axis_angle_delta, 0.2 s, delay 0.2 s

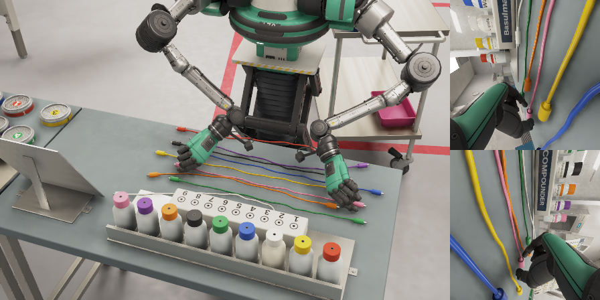R 440 -175 15, 1 -77 -64, 100 3 -1, 15, tips 15 26 124, 16 67 125, 6 43 74, -10 40 66, -22 39 60. L 449 345 15, 4 77 -64, -100 5 1, 15, tips 15 -26 124, 15 -68 125, 6 -44 74, -10 -40 66, -22 -40 59. Base. Camera 1528 374 1072, -72 -27 -64, -33 94 -3

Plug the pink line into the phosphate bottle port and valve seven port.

right position: 0.0 0.0 -0.3; gripper: 1.5; thumb: 0.0 0.0 0.0; index: 0.0 0.0 0.0; middle: 0.0 0.0 0.0; ring: 0.1 0.0 0.0; little: 0.0 0.0 -0.1
left position: 0.0 0.1 -0.3; thumb: 0.0 0.0 0.0; index: 0.0 0.0 0.0; middle: 0.0 0.0 0.0; ring: 0.0 0.0 0.1; little: 0.0 0.0 0.0
base: 0.0 0.0 0.0
